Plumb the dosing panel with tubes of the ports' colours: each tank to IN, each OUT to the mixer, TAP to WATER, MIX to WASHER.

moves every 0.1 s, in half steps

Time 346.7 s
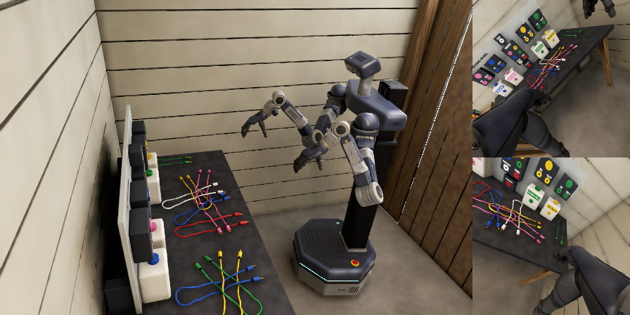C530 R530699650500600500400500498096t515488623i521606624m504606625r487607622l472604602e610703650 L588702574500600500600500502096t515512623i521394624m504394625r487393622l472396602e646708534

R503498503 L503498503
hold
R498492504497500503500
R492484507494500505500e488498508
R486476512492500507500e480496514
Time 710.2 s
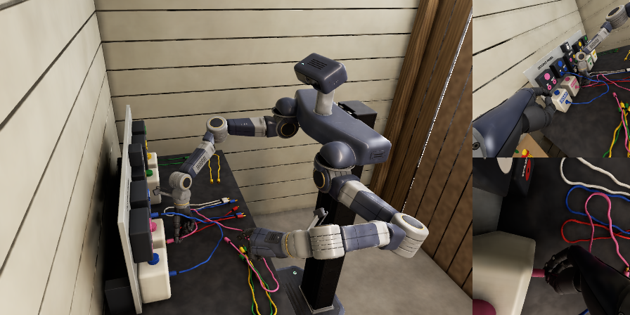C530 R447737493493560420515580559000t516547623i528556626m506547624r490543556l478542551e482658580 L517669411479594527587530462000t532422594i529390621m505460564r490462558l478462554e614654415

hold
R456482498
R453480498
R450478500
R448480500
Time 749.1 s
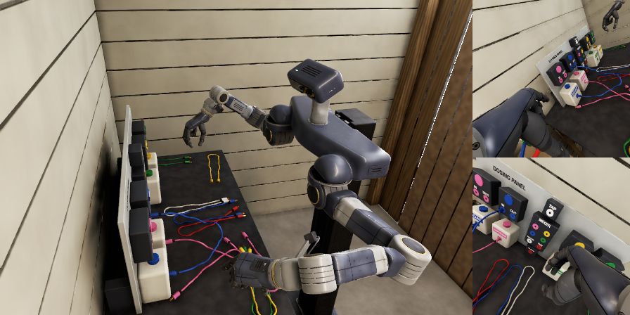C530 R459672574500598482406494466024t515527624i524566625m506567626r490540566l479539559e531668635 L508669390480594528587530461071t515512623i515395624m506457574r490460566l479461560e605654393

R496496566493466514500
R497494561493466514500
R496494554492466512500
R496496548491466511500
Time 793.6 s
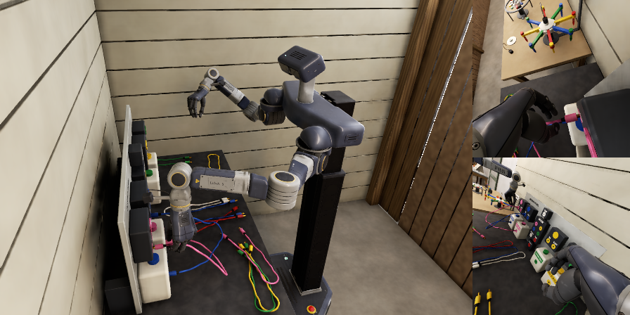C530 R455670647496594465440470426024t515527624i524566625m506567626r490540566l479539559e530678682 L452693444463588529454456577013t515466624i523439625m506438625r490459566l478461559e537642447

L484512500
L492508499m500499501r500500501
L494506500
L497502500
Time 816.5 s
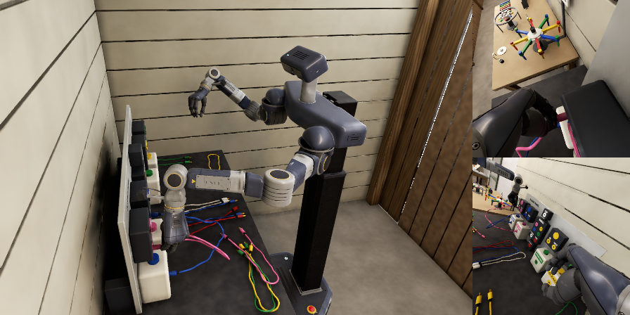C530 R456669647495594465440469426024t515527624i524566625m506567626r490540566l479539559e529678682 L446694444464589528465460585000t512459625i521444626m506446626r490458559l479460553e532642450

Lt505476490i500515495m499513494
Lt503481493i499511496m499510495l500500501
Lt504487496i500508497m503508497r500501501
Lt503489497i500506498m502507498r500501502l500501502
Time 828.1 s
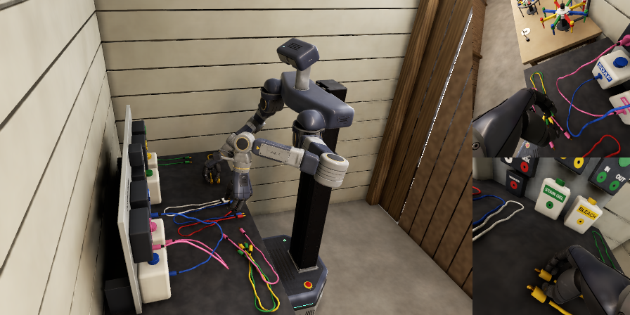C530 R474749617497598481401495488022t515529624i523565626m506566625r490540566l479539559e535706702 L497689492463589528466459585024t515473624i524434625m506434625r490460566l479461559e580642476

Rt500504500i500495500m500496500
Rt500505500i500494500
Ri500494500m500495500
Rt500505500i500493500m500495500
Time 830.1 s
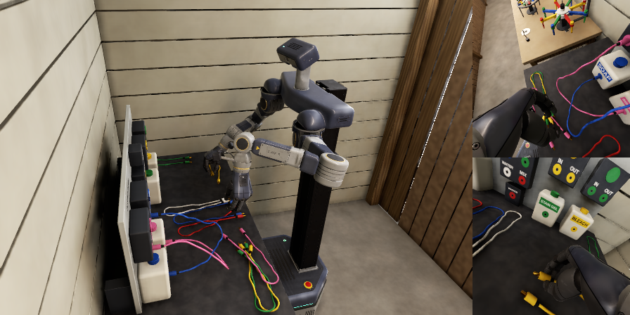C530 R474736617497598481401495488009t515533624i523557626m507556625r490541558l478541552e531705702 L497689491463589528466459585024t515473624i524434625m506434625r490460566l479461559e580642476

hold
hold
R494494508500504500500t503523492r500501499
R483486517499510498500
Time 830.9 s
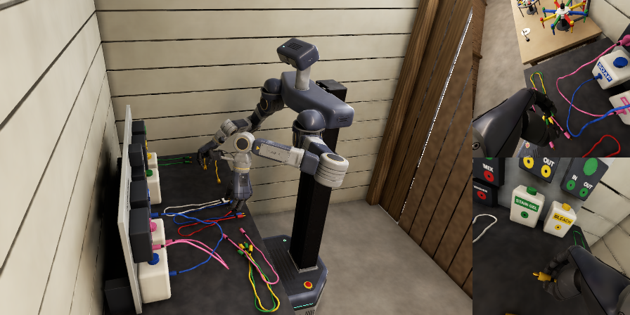C530 R463731626495598480400496509009t515533625i525557626m507556625r490542556l478541551e528706700 L497689491463589528466459585024t515473624i524434625m506434625r490460566l479461559e580642476

R428490546497538500500e469498485
R426492542497538500500e463498482
R428496538497536500500e462498480
R432500532496536501500e459496480
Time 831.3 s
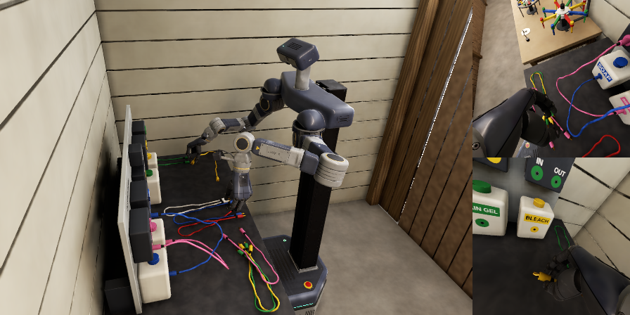C530 R446730635490598480407498536009t515533625i525557626m507556625r490542556l478541551e521706696 L497689492463589528466459585024t515473624i524434625m506434625r490460566l479461559e580642476

R440504525496538501500e458494475
R446504520498538501500
R452506512498536501500
R461508504497536503500
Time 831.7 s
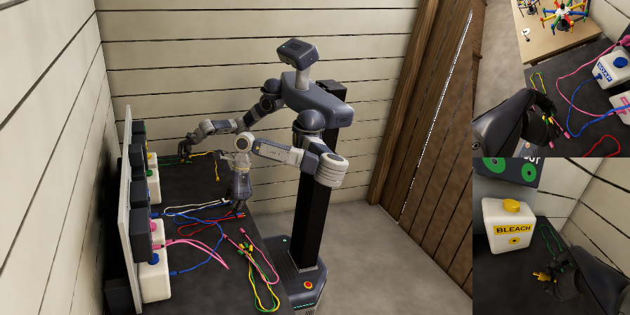C530 R433731639485597481421499561009t515533625i525557626m507556625r490542556l478541551e512705690 L497689492463589528466459585024t515473624i524434625m506434625r490460566l479461559e580642476

R472510495497538503500
R478510487497538503500
R484512482497536503500e462492456
R489512478497536503500e462490456
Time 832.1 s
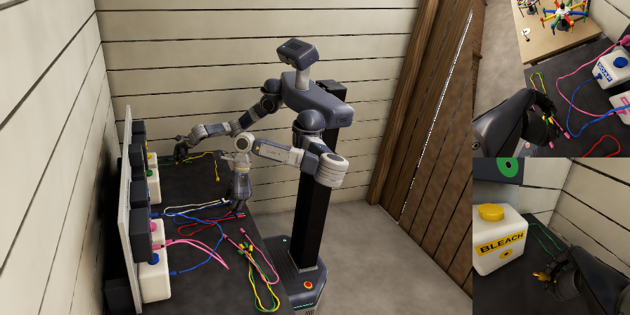C530 R427734636478596484441500581009t515533625i525557626m507556625r490542556l478541551e504704681 L497689491463589528466459585024t515473624i524434625m506434625r490460566l479461559e580642476

R491510474497538503500
R491510471497538503500
R488508471498536501500
R484506475498532501500
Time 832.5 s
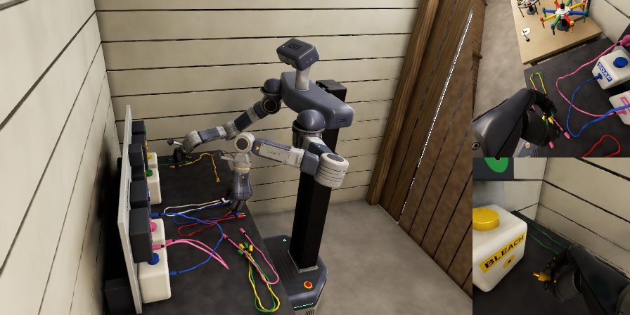C530 R425736631473596489463501593009t515533625i525557626m507557625r490542556l478541551e497702669 L497689491463589528466459585024t515473624i524434625m506434625r490460566l479461559e580642476

R480504480497526503500
R477504485497518503500
R481502493498510501500
R487500498
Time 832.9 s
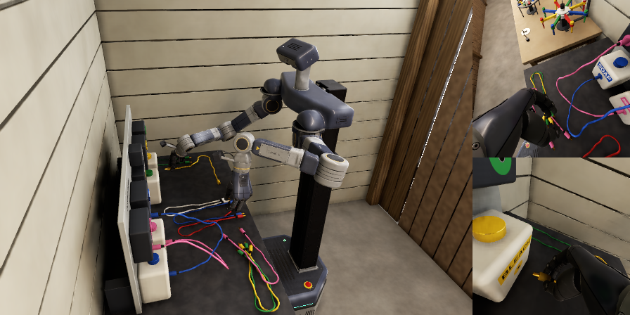C530 R419737627471595492481502598009t514533625i525556626m507557625r490542556l478541551e492699661 L497689491463589528466459585024t515473624i524434625m506434625r490460566l479461559e580642476

hold
hold
hold
hold
R493500501
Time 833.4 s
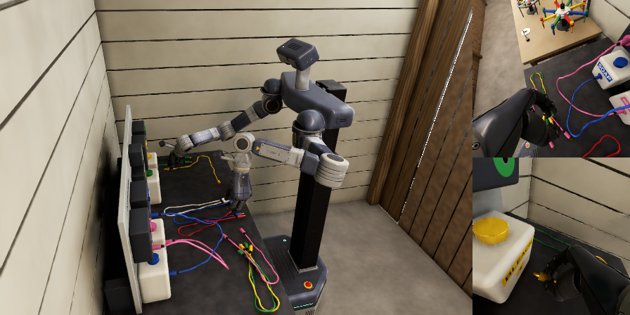C530 R419737626470595492481502598009t514533625i525556626m507557625r490542556l478541551e492699660 L497689491463589528466459585024t515473624i524434625m506434625r490460566l479461559e580642476

R485500497502502499500
R478498495
R474498494500502497500
R478498495
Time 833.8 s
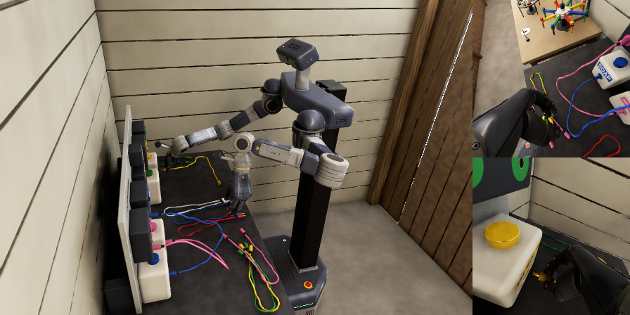C530 R414738625472596493482502598009t514533625i525556626m507557625r490542556l478541551e489696656 L497689491463589528466459585024t515473624i524434625m506434625r490460566l479461559e580642476

R483498496
R489496496501500502500
R492492497503500503500
R493492495503500503500
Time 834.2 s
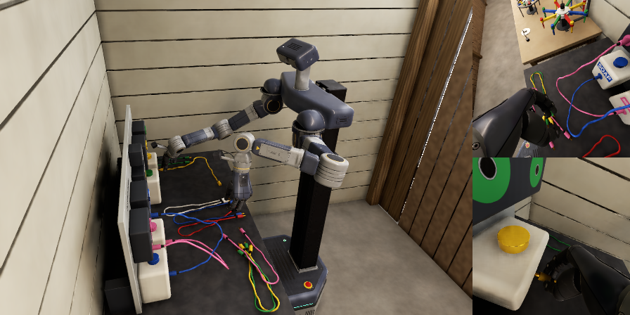C530 R411737624472596495483500599008t514533625i525557626m507556625r490542556l478541551e488693653 L497689491463589528466459585024t515473624i524434625m506434625r490460566l479461559e580642476

R493492495501500504500
hold
R496494495500498503500
Re494490500
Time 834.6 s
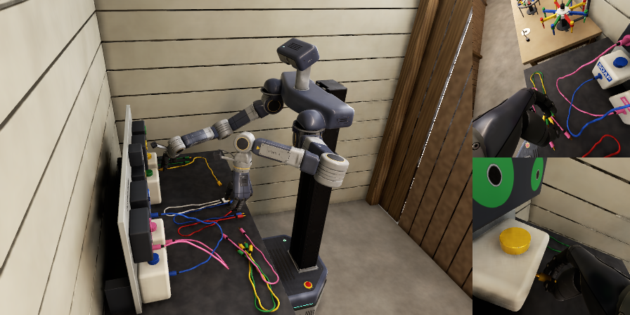C530 R410736624471596496483499599008t514534624i525556626m506557625r490542556l478541551e487693652 L497689492463589528466459585024t515473624i524434625m506434625r490460566l479461559e580642476

hold
hold
hold
hold
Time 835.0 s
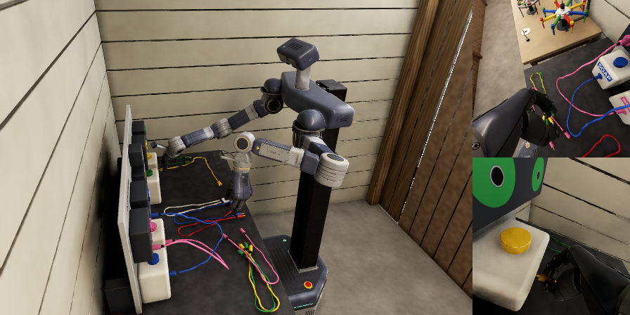C530 R410736624471596496483499599008t514534624i525557626m506557625r490542556l478541551e487692653 L497689492463589528466459585024t515473624i524434625m506434625r490460566l479461559e580642476

R492496497t504527489i496484494m499487494r500501500
R486496496t504528489
R484496493t505528488
R482496492i496484493m499486493
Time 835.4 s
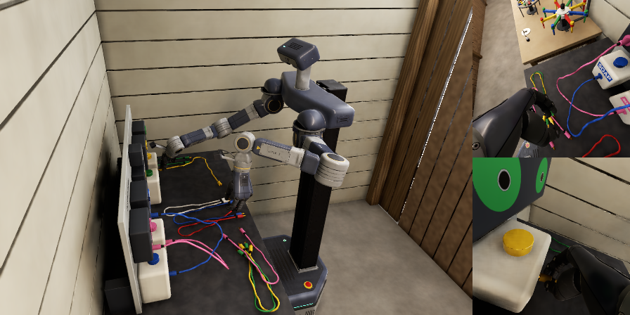C530 R409736624471596496483499599008t512534624i524556626m506557625r490543556l478541551e486691652 L497689492463589528466459585024t515473624i524434625m506434625r490460566l479461559e580642476

R484496493t506529488
L498500501
hold
hold
R485498492t508533485i496482492m500484492
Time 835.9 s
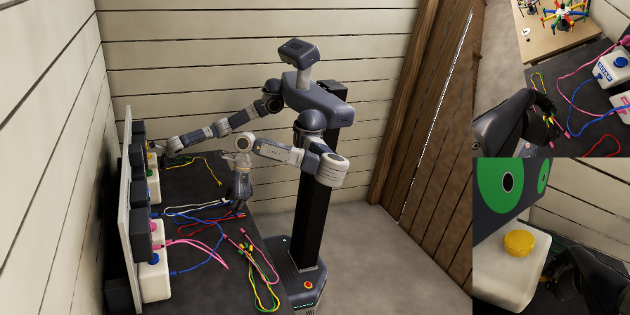C530 R409736624471596496483499599007t511534624i523555626m505557625r490543556l478541551e486690651 L497689492463589528466459585024t515473624i524434625m506434625r490460566l479461559e579642476

R482496489t508534484i496481492m500483491
R481496487t508535484
R483498486i501480491
R483498486
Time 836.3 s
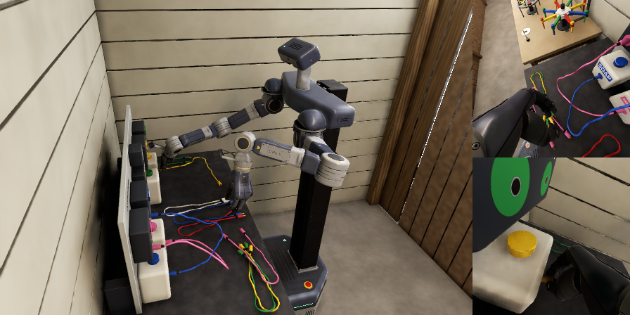C530 R408736624472596497484499599007t509535624i519557626m503558626r490543556l478541551e485689650 L498689492463589528466459585024t515473624i524434625m506434625r490460566l479461559e579642476

hold
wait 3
R481498484
R482498482
R480498480
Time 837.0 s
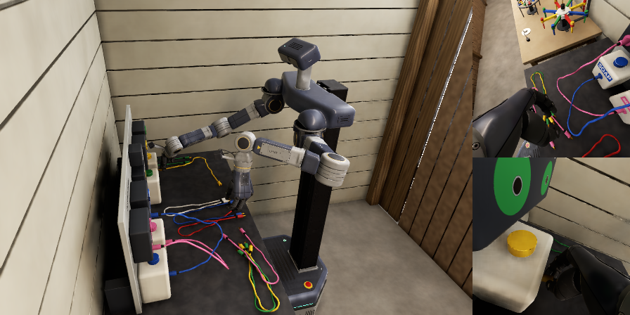C530 R408736623472596497484498599007t509536624i520558626m503559626r490543556l478541551e485689649 L498689492463589528466459585024t515473624i524434625m506434625r490460566l479461559e579642476

R480498480
R482498479
hold
R480498480
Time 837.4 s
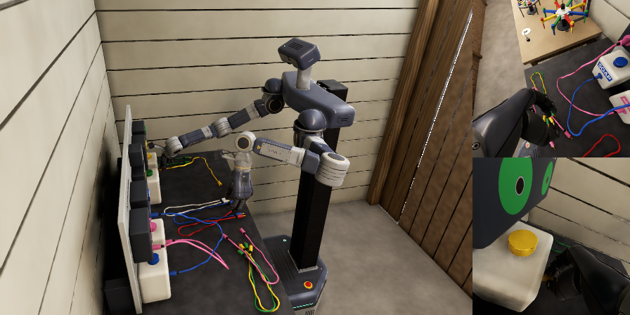C530 R408736623472596497485498599007t509537624i520559627m503559626r490543556l478541551e485689648 L498689492463589528466459585024t515473624i524434625m506434625r490460566l479461559e579642476

hold
hold
R479498481
R476498481
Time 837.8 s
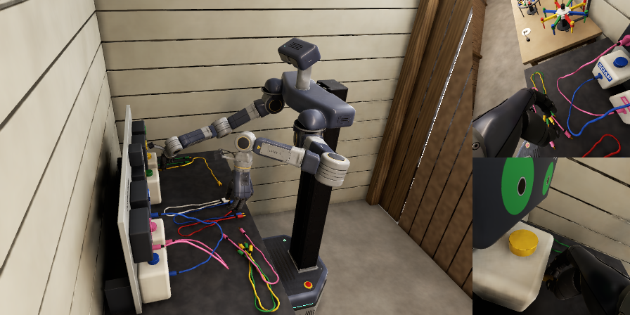C530 R408736623472596497485498599007t509537624i520559627m503559626r490543556l478541551e485689648 L498689492463589528466459585024t515473624i524434625m506434625r490460566l479461559e579642476

R476496481
R476494481
R476496484
R476500484
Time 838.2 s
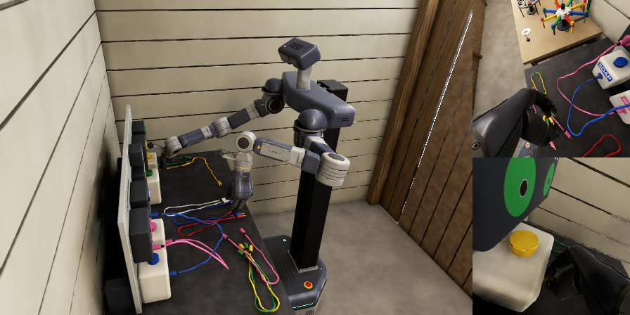C530 R408736623472596497485498599007t509537623i520559627m503560626r490543556l478541551e485688648 L498689492463589528466459585024t515473624i524434625m506434625r490460566l479461559e579642476

R477502483
R477504480
R478504477
R478500474
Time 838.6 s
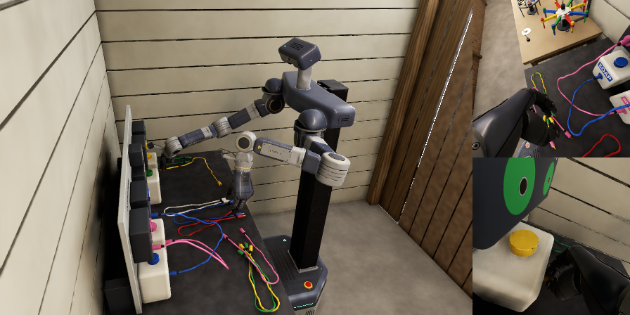C530 R408736623472596498485498599007t509538623i520559627m503560626r490543556l478541551e485688647 L498689492463588528467459585024t515473624i524434625m506434625r490460566l479461559e579642476

R478498477
R476494478
R477494480
R476496481
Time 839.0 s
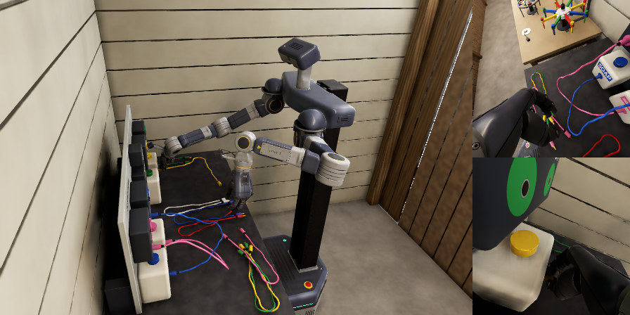C530 R408736623472596498485498599007t509538623i520559627m503560626r490543556l478541551e485688647 L498689492463589528466459585024t515473624i524434625m506434625r490460566l479461559e579642476

R477498483
R477500480
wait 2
R476498481
R476496481
R476494481
R475492480
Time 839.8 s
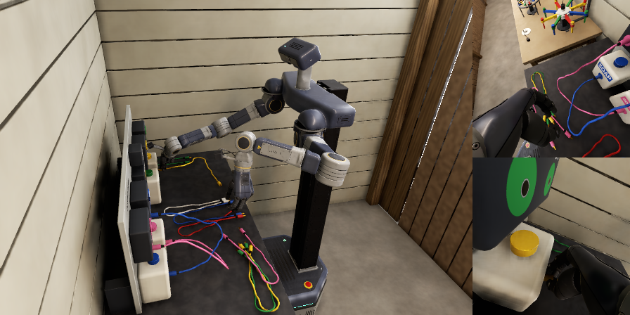C530 R408736623472596497485498599007t509538623i520559627m502560626r490543556l478541551e485688647 L498689492463589528466459585024t515473624i524434625m506434625r490460566l479461559e579642476

R475490480
R475488480
hold
hold
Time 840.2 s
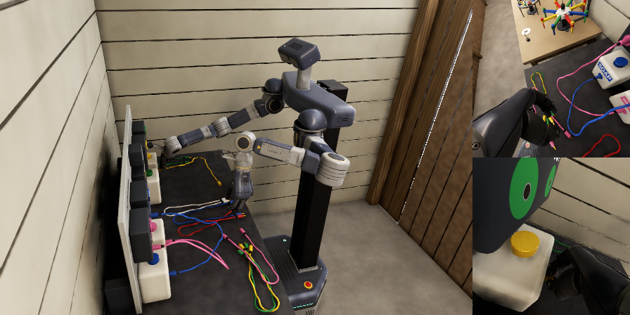C530 R408736623473596497485498599007t509538623i520559627m502561626r490543556l478541551e485688647 L498689492463589528466459585024t515473624i524434625m506434625r490460566l479461559e579642476

R491494492498496504500
R504498502500500500500t508524490i500481493m503482492
R505500503t502509497i500494498m501495498
Rt498500499i499501500m499502500
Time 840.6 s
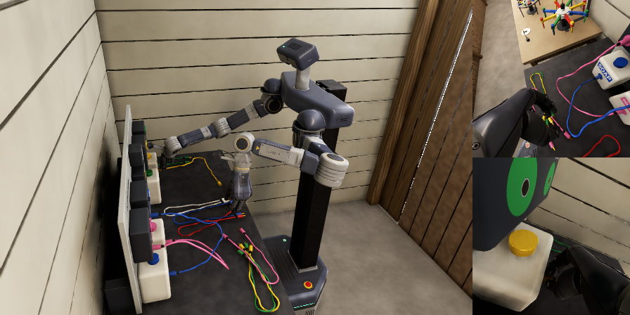C530 R409736623474597498486498599007t511537624i522559627m505560626r490543556l478541551e485689648 L497689491463589528466459585024t515473624i524434625m506434625r490460566l479461559e580642476

Rt498499499i498503500m497503500
Rt498498500i498503500m499504500
Rt499497500i499504500m499504500
Rt503494500i501505499m502505499r500499502l500500503
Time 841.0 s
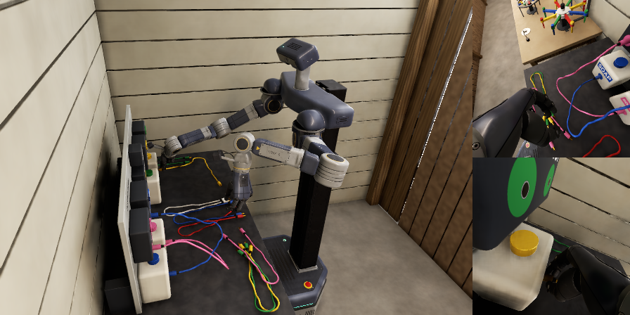C530 R408736623473596498485498599014t509534623i520563627m502564626r490543556l478541551e485689649 L497689491463589528466459585024t515473624i524434625m506434625r490460566l479461559e580642476

Rt505495501i503502499m503501499r500498506l500499503
Rm503499499r500499504l501498506
Rt503499501i502499500m502498500l500499503
Rt502500500i501499499r500500502
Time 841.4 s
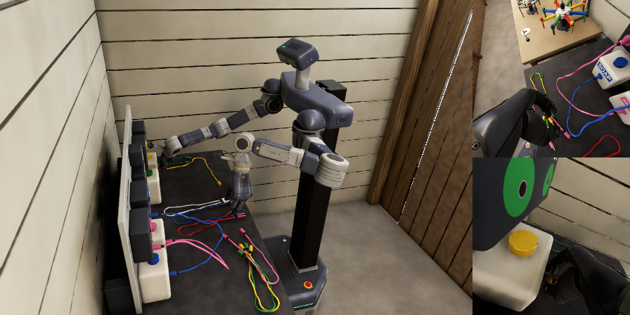C530 R409736623473596498485498599021t513529624i522565626m505565625r490541561l479540556e485689649 L497689491463589528466459585024t515473624i524434625m506434625r490460566l479461559e580642476

R508500503498500501500m501499500l500500502
R515502505498502504500
R521504506500502506500i501500500r500500502
R525506508499502508500t500501500i501499500m500498499r500499504l501499502
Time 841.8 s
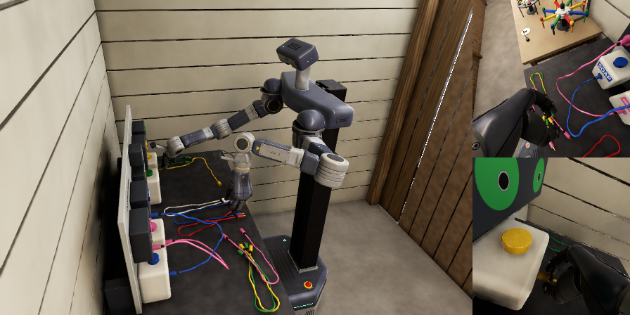C530 R410736623471596497486499599020t515530624i523564625m506564626r490541563l478540558e487692651 L497689491463589528466459585024t515473624i524434625m506434625r490460566l479461559e580642476

R525506508499502508500t501507498i500498499m500496498r500499502
R522506507498502507500t500501500i500499500m500499500r500499502
Rt501509498i499496499m500496499r500500499l500500499
R504502502t502518494i499491498m500492497r500500497l500500498
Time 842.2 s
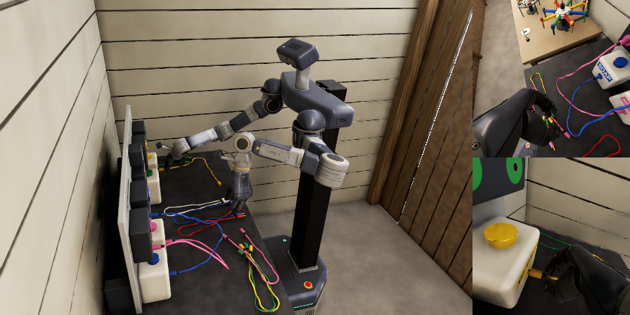C530 R415737624466594497487499599014t515534623i523562625m506562625r490540566l479539559e490696655 L497689492463589528466459585024t515473624i524434625m506434625r490460566l479461559e580642476

R500502500t500497501i500500501m500501501r500500501l500500501
Rt500501500i500500501m500499500r500500501l500500501
R500498503498500501500t501511496i499495499m500493498r500501499l500501499
Rt503525489i498488495m499487494r500500497l501500497
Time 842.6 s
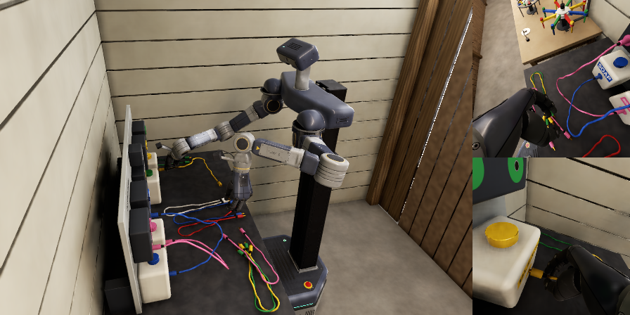C530 R415738624466594496487499599005t516539622i523559625m506559624r490540565l479539559e490696655 L497689491463589528466459585024t515473624i524434625m506434625r490460566l479461559e580642476

Rt499497502i501499501m500499501r500500501l500500501
Rt500503500i500498500m500499500r500500502l500500501
Rt501514495i499492497m500493497r499501499l500501500
Rt503527487i498486494m499486493r500500497l501500497
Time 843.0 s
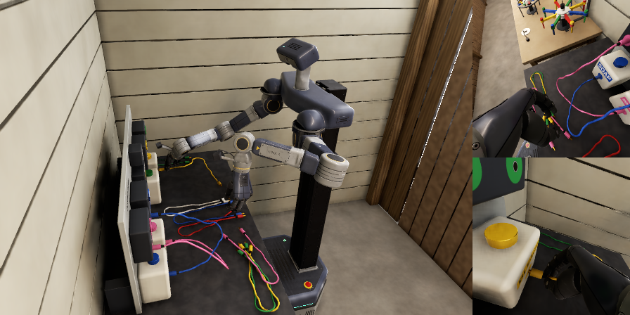C530 R415738624465594496487499599004t516539623i523557625m506558624r490541565l479539558e490697655 L497689491463589528466459585024t515473624i524434625m506434625r490460566l479461559e580642476

Rr500500497l501501497
Rr500500497
Rr500500497l500500498
Rl500500498
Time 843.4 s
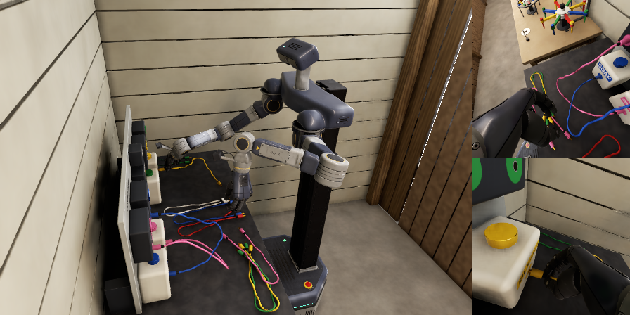C530 R415738624465594496487499599002t516540623i524557625m505557625r490541561l479540555e490697655 L497689491463589528466459585024t515473624i524434625m506434625r490460566l479461559e580642476

Rm500486493r500500497l500500498
Rl500501498
Ri497486494r500501498l500501498
Rr499501498l500501498
R498498501t505535480i496481491m499482490
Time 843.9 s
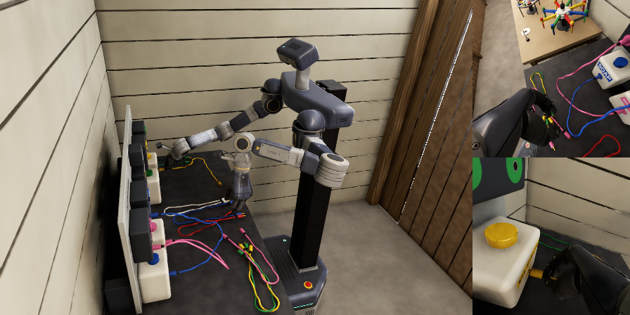C530 R415738624465594496487499599002t516540623i524557625m506557625r490541557l478541552e490697655 L497689491463589528466459585024t515473624i524434625m506434625r490460566l479461559e580642476

R494498500t505537479i495480491m499481490r499501499l500501499e490488495
R489498496t505537478m499480489r500502499
R478496490t506537478i490484493
R474496485t506538477m500480489
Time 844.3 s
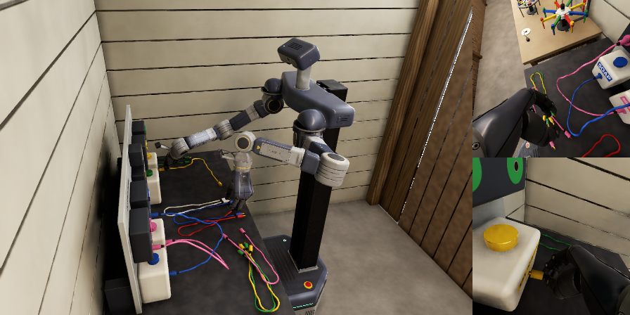C530 R414738625466594497489499599000t515541623i527554624m505556624r490543556l478542551e489695654 L497689492463589528467459585024t515473624i524434625m506434625r490460566l479461559e580642476

R473498487i492483492
R474502491t507537478i496479490
Rt506533482i497482492m500484492
Rt505529485i495486494m500485493
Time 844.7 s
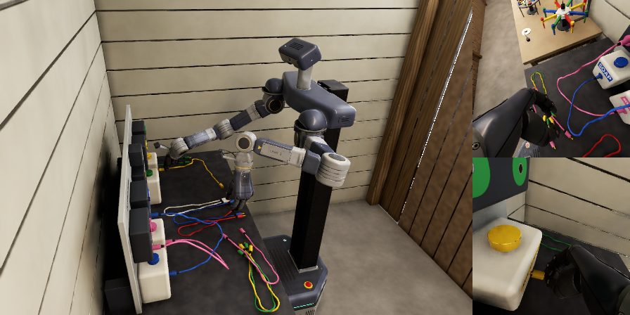C530 R413737624467594497489499599000t514541623i524555625m504556624r490543556l478542551e488693652 L498689492463588528467459585024t515473624i524434625m506434625r490460566l479461559e579642476

Rt504524489i497488495m501488495r500500501l501499501
Rt504519493i499489497m502491497r500499502l501499502
Rt502514495i500492497m499494498r500499503
Rt502509497i500495498m500496499r500499503l500499502
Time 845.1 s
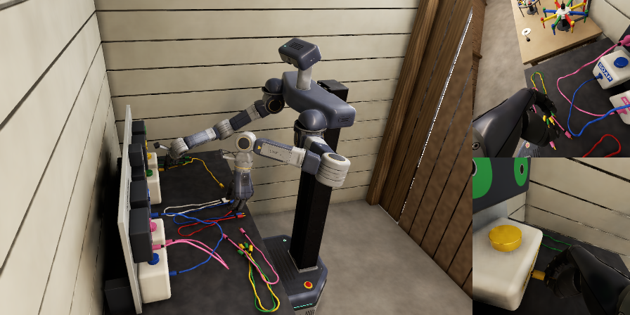C530 R413737624467594498489499599001t514539624i523555625m506555624r490542558l479541553e488693652 L498689492463588528467459585024t515473624i524434625m506434625r490460566l479461559e579642476

Rt502506498i500497499m500497500r500499503l500499503
hold
hold
Rr500500502l501500502
